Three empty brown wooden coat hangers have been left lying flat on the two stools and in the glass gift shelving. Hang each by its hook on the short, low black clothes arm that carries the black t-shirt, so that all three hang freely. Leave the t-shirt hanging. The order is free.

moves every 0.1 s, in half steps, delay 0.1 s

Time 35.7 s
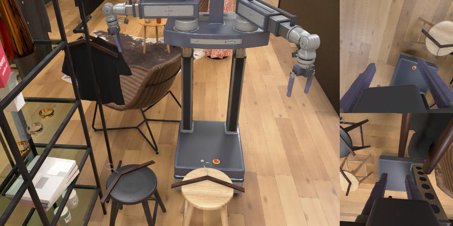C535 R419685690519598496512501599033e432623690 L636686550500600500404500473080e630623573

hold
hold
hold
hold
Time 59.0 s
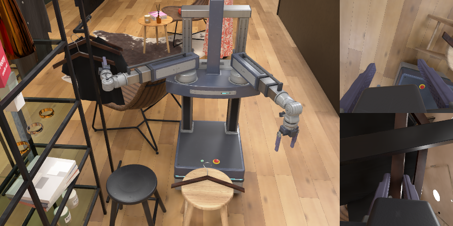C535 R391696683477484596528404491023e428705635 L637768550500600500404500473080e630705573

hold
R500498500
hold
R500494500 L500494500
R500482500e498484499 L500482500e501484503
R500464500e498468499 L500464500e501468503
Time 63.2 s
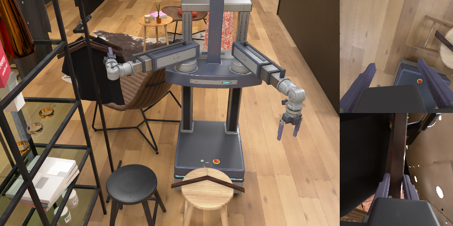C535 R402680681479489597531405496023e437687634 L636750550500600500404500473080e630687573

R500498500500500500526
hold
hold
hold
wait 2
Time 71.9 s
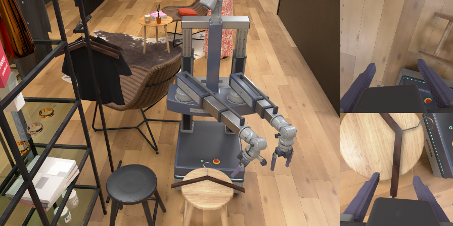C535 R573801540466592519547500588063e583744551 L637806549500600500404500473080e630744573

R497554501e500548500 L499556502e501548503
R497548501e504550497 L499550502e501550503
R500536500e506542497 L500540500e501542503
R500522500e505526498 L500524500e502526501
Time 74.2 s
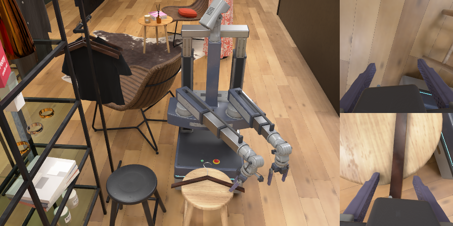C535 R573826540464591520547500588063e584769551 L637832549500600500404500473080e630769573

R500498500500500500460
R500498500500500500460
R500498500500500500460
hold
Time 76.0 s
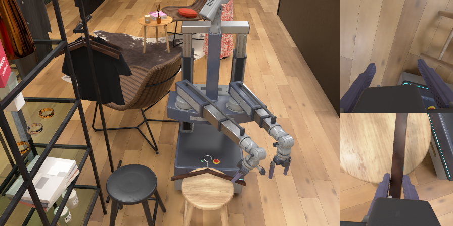C535 R573810540463591520547500588023e585752550 L637816549500600500404500473080e630752573

R497440501e500452500 L499436502e501452503
R497436501e501450498 L500432500e501450503
R497436501e502450496 L498434499e502450501
R500438500e504452497 L500434500e501452503
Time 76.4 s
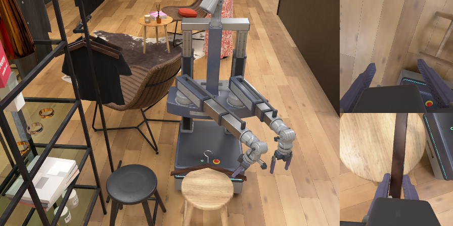C535 R573802540463591520547500588023e585745550 L637807550500600500404500473080e630745573

R500438500e503450499 L499434502e501450503
R500438500e501450498 L499434502e501450503
R499440502e501452498 L500436500e501452503
R499438502e503452499 L498434499e502452501
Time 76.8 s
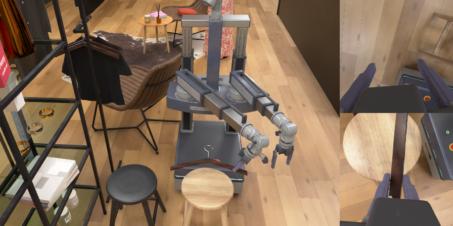C535 R573792540463591520547500588023e585735550 L637797550500600500404500473080e630735573

R499438502e501450498 L500436500e501450503
R500438500e502452496 L499436502e501452503
R500440500e501452498 L499436502e501452503
R498438499e501452498 L497436501e499452502
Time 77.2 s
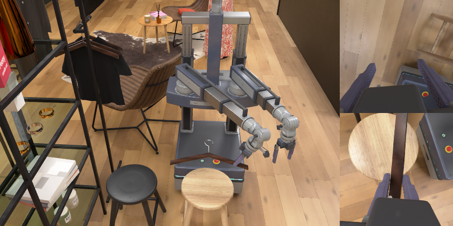C535 R573782540463591520547500588023e585725550 L637787549500600500404500473080e630725573

R497438501e501452498 L498434499e499452502
R497438501e501452498 L500434500e502452501
R499442502e500452500 L500438500e501452503
R500448500e496450503 L499446502e501450503
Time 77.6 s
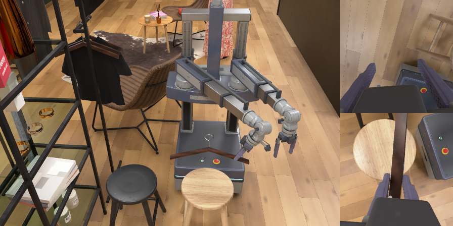C535 R573772540463591520547500588023e585715550 L637777549500600500404500473080e630715573

R499460502e495460502 L497458501e501460503
R499474502e497476501 L499474502e501476503
L500490500
hold
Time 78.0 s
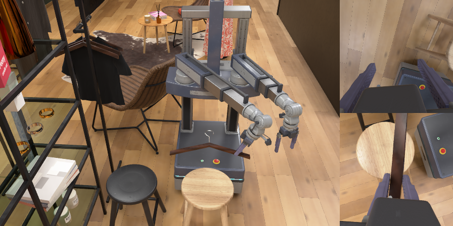C535 R573764540464591519547500588023e584707551 L637769550500600500404500473080e630707573

hold
hold
R495496502
R474496511501502503500
R448494524501504503500
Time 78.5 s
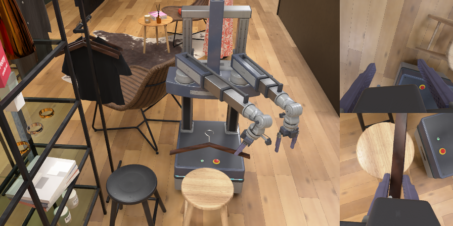C535 R572764541464591519548500588023e583707551 L637770549500600500404500473080e630707573

R421494537500506504500
R405494544500508504500
R393492546501508507500
R387490548500510509500
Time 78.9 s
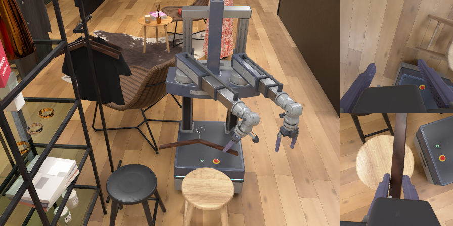C535 R557764548463591521551501586023e573707557 L637769549500600500404500473080e630707573

R386490550500510509500
R386490550500510509500
R386490550499510511500
R384488551500512512500
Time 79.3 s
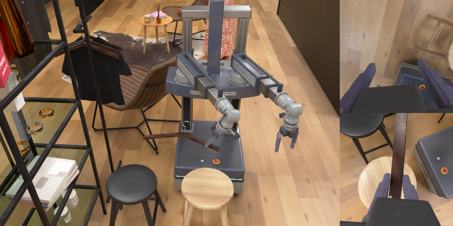C535 R535762557460589523557504582023e555707566 L637769549500600500404500473080e630707573

R385488553500512512500
R387486553500512512500
R386484554501512514500
R388484555501514514500
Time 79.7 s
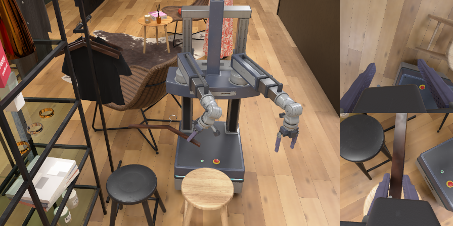C535 R513761567456586526563508577023e538707575 L637769549500600500404500473080e630707573

R388482555503514515500
R389480558503514515500
R388478560505514516500
R391476562507514517500
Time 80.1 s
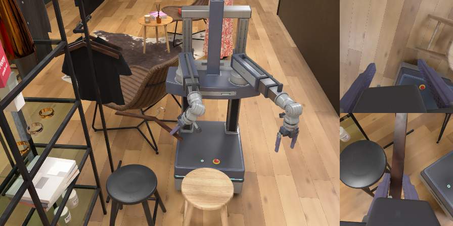C535 R488757580451581533570514570023e519707584 L637769549500600500404500473080e630707573

R392472564507516520500
R395470564507516520500
R396466566508516523500
R397464567508516523500
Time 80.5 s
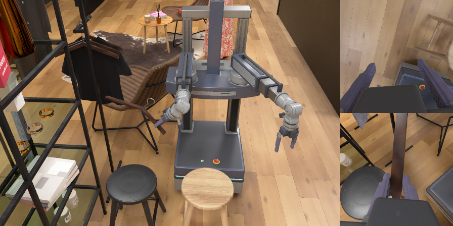C535 R470753591446574541574519564023e508707589 L637769549500600500404500473080e630707573

R404460568509516525500
R412456566508514527500
R420454564510512528500
R424452564510512528500
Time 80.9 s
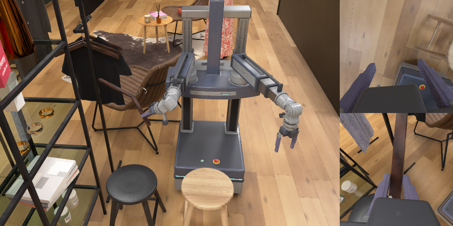C535 R451746604440562550577528557023e496707596 L637769549500600500404500473080e630707573

R432450563511512526500
R438448564511512526500
R444448565513510526500
R448446567514510524500
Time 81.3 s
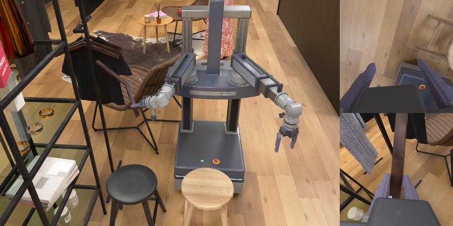C535 R437736618435546560576538553023e487707604 L637769549500600500404500473080e630707573

R452446572519510519500
R460448574521510516500
R467450578525510509500
R470454580528510504500
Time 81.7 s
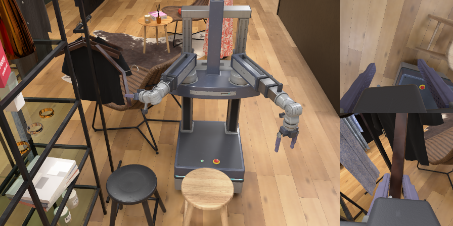C535 R429726633435531569575539553023e480707612 L637769549500600500404500473080e630707573

R472460573528512495500
R473466567528512490500
R469472556527512488500
R464474549526514487500
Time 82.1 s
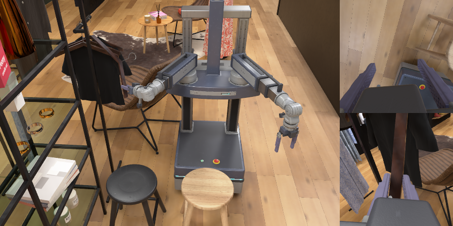C535 R424721645441522578580527553023e475707616 L637769549500600500404500473080e630707573

R456476540525514484500
R447478535523516483500
R441480529521516482500
R435478528521516482500
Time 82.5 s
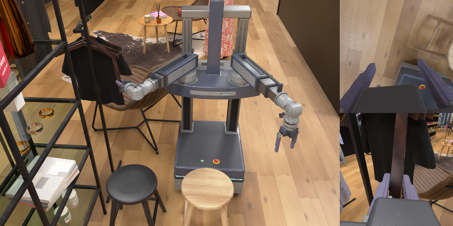C535 R413716653453515587588507546023e459707618 L637769549500600500404500473080e630707573

R436478526520514479500
R440478527520512479500
R446478528519512478500
R453478527519510478500
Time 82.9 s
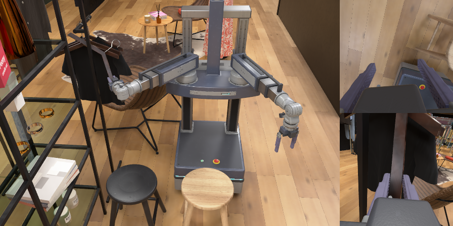C535 R402713658462510592592490539023e446707617 L637769549500600500404500473080e630707573

R462478527520510477500
R471476525520508477500
R480476523520508477500
R490476522518506476500
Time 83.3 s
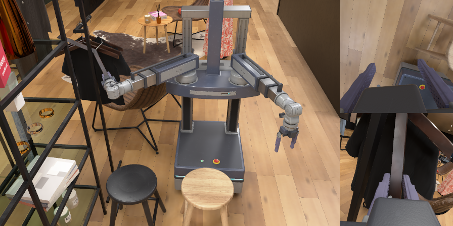C535 R395709664470503595590468530023e433707619 L637769549500600500404500473080e630707573

R497478521518506476500
R502478522518504476500
R504478518518504476500
R505478516519504474500
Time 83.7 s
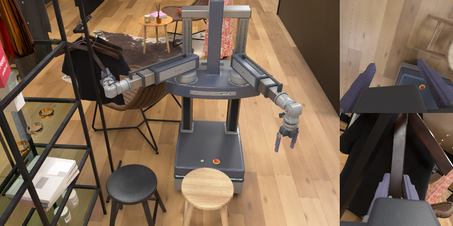C535 R394705668473497596583450522023e432707622 L637769550500600500404500473080e630707573

R506478515517504473500
R507480513517504473500
R505480512516504475500
R504480509516504475500
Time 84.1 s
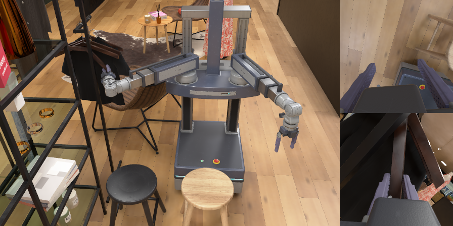C535 R395702670474493596574434515023e432707624 L637769550500600500404500473080e630707573

R500482509516504475500
R499482506515502472500
R496482507515502472500
R496484507514502474500
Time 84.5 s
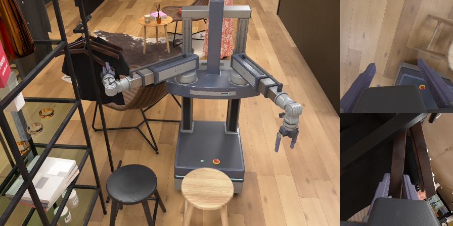C535 R395699672474487596558419505023e432707626 L637769549500600500404500473080e630707573

R492484507514504474500
R486484504514504474500
R482486504514502474500
R482486504514502474500
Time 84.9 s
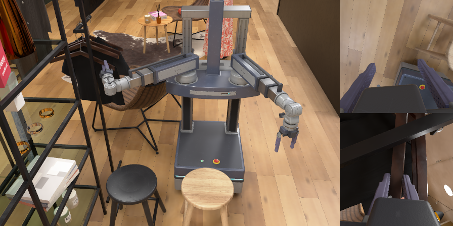C535 R393697673473484595542409496023e430707627 L637769549500600500404500473080e630707573

R485488503512502477500
R486490501510502482500
R491494500
hold
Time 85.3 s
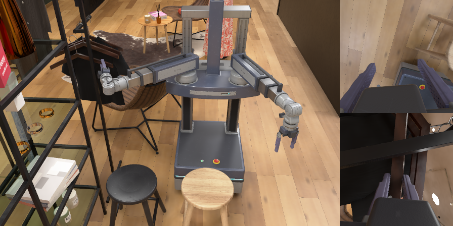C535 R390696673472482594529405490023e428707628 L637769550500600500404500473080e630707573

hold
hold
R500492500 L500494500
R500480500e502482501 L500482500e501482503
R500462500e502466501 L500464500e501466503
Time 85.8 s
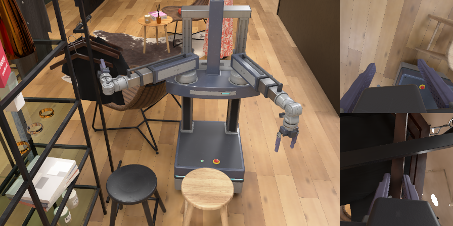C535 R390695673472482594529405490023e428707628 L637769549500600500404500473080e630707573

R502446501500500500500e502454501 L500448500e501454503
R502436501e501450503 L500438500e501450503
R502436501e501450503 L500436500e501450503
R500438500e500450500 L500436500e501450503
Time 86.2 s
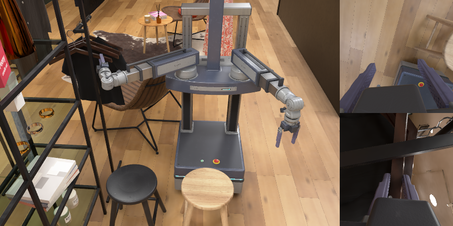C535 R390686673472481594529405489023e428699628 L636760550500600500404500473080e630699573

R500448500e500450500 L500442500e501450503
R500462500e501458498 L500458500e501458503
hold
hold
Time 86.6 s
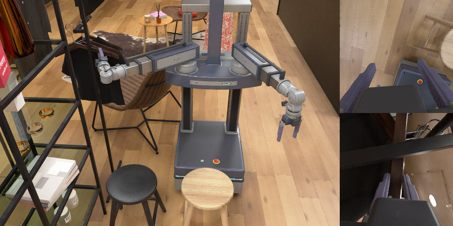C535 R390677673472482594529405490023e428689628 L636751550500600500404500473080e630689573

hold
R507486499505500503500
R512474500511498506500
R513476500508498511500
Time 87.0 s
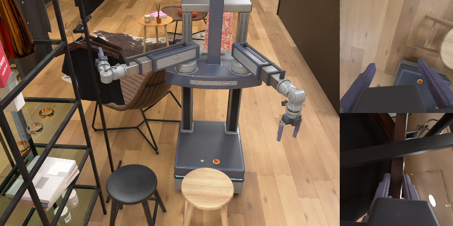C535 R390675673472479594530405487023e429688628 L636751550500600500404500473080e630688573

R511486497502498513500
R513498493498500512500
R516506491493500508500
R524512490493500505500
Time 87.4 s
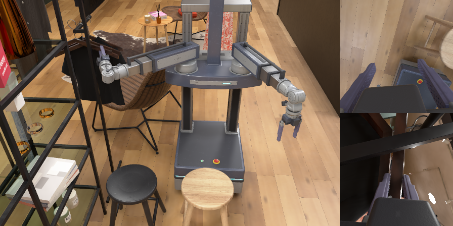C535 R393674673473477593536408488023e430688628 L636751550500600500404500473080e630688573

R525512491493500501500
R525512491494500499500
R524512493495500497500
R523514492494500494500
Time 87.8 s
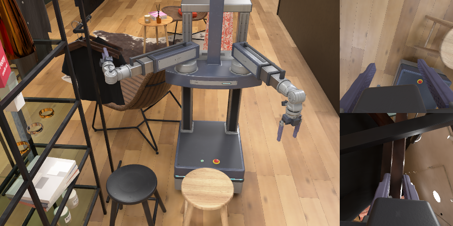C535 R397677671473481594536407492023e434688626 L636751550500600500404500473080e630688573

R522512494495500493500
R520510497498500492500
R517508498498500492500
hold
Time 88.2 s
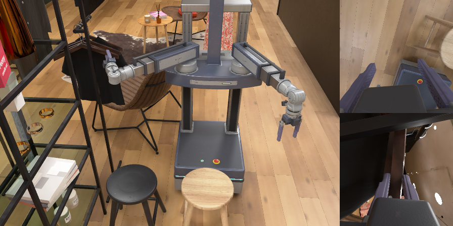C535 R402680670471486595530405495023e440688626 L636751550500600500404500473080e630688573

hold
hold
R500496500500500500527
hold
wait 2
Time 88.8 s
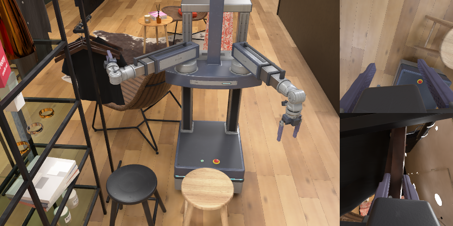C535 R402680670471487595529404496023e440688625 L636751550500600500404500473080e630688573

hold
R502498501
hold
hold
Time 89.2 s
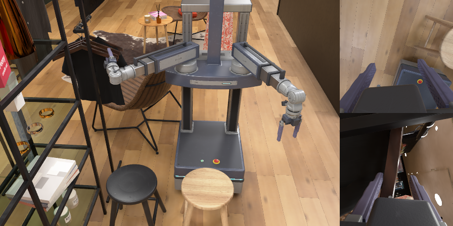C535 R402680670471487595529405496050e440688626 L636751550500600500404500473080e630688573

R502498496500498500500
R510498478501492498500
R519498456501486498518
R532498442501482498500
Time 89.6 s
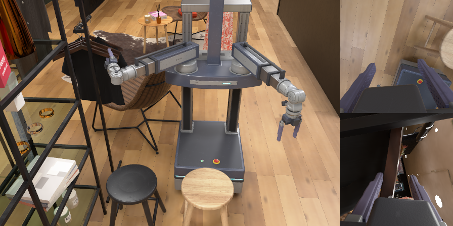C535 R404680666467487593529404497050e444688623 L636751550500600500404500473080e630688573

R542498439501478498530
R557498445502476496500
R568496450502474496500
R563496464502478496500 L502498501
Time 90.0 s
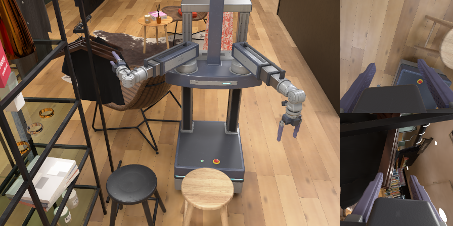C535 R414680655452487587527404500050e460688619 L636751549500600500404500473080e630688573

R550496475501482498500
R528498486 L500498500
hold
R500498500500500500500
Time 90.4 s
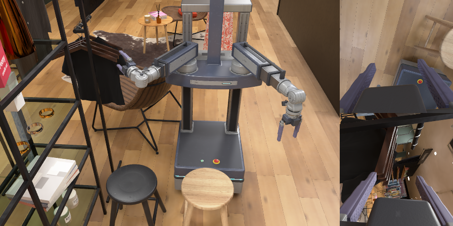C535 R421680651445486583527404502080e470688620 L637751550500600500404500473080e630688573

hold
hold
R500498500
hold
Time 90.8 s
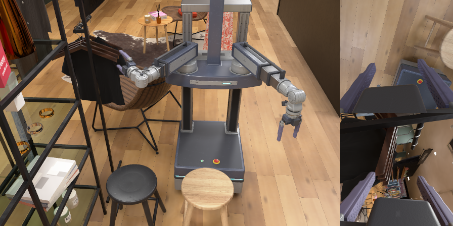C535 R421680651445486582527404502080e470688620 L636751550500600500404500473080e630688573

hold
hold
hold
hold
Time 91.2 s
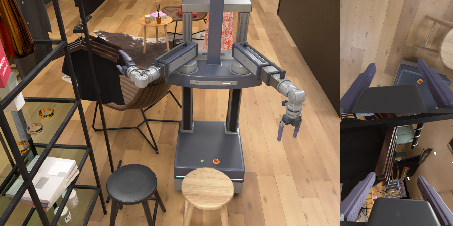C535 R421680651445486582527404501080e470688620 L636751550500600500404500473080e630688573

hold
hold
hold
hold
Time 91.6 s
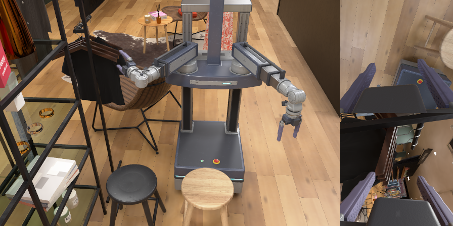C535 R421680651445486582527404501080e470688620 L636751550500600500404500473080e630688573

hold
hold
hold
hold
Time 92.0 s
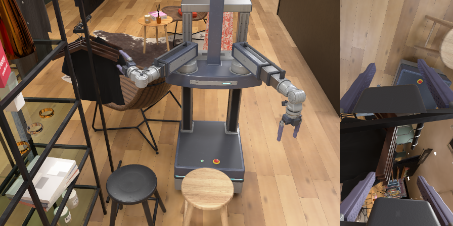C535 R421680651445486582527404501080e470688620 L636751550500600500404500473080e630688573

hold
hold
hold
hold
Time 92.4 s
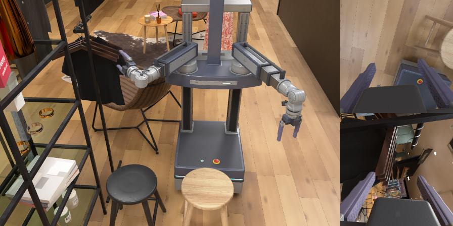C535 R421680651445486582527404501080e470688620 L636751550500600500404500473080e630688573

hold
hold
hold
hold
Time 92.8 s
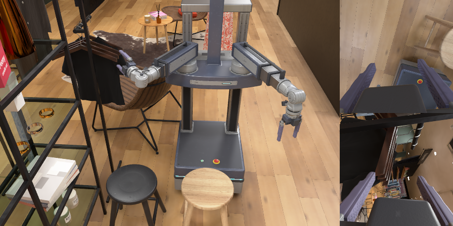C535 R421680651445486582527404501080e470688620 L636751550500600500404500473080e630688573

done
